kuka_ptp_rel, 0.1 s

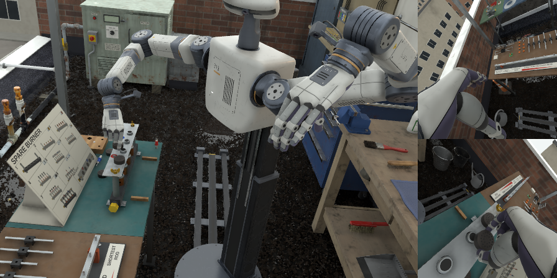R joints 63 72 -85 115 99 -45 -45, 425 -238 1040, 1 -1 -100, 24 97 -1, 22, tips 14 22 124, 15 73 125, 6 45 63, -10 43 56, -22 42 51. L joints 39 125 -13 94 125 -79 -5, 348 534 1495, 0 0 -100, -100 0 0, 96, tips 15 12 123, 21 -106 124, 4 -106 125, -13 -107 122, -28 -104 102. Torso joints 879. Base. Camera 851 939 1832, -51 -69 -52, -84 54 10

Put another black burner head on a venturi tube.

R: PTP_REL {A1 -0.29, A2 0.26, A3 -0.19, A4 0.92, A5 -0.91, A6 0.46, A7 0.87}
R: GRIP(7.2)
L: PTP_REL {A1 0.05, A2 0.00, A3 -0.03, A4 0.00, A5 0.00, A6 -0.01, A7 -0.02}
